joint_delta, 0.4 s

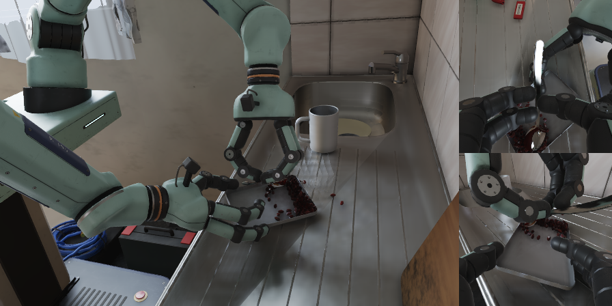R joints 23 59 15 119 117 47 -118, 661 -39 41, 59 70 -40, 71 -69 -15, 86, tips 0 -59 176, 15 31 176, -15 67 177. L joints -32 59 -32 83 31 53 -36, 702 -34 89, 5 -42 -91, -100 4 -7, 0, tips 0 14 159, 15 -8 161, -15 -8 159. Torso joints 541. Camera 865 -605 469, -32 82 -47, 94 31 -11

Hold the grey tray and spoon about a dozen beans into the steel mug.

R500500501500500500503485t500523498i500500500m500461498 L493525485458475540533501t500496497i500501500m500503499
